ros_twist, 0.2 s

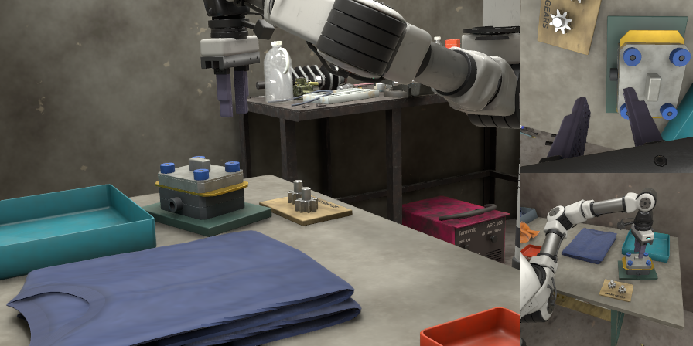R 673 -107 185, 0 -1 -100, 59 81 -1, 36. Base. Camera 696 1056 328, -5 -97 -22, -100 6 -6

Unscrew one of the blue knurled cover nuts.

twist: {linear: {x: 0.060, y: 0.134, z: -0.031}, angular: {x: -0.01, y: 0.00, z: -0.32}}
gripper: {position: 0.036}
cmd_vel: {linear: {x: 0.000, y: 0.000}, angular: {z: 0.00}}
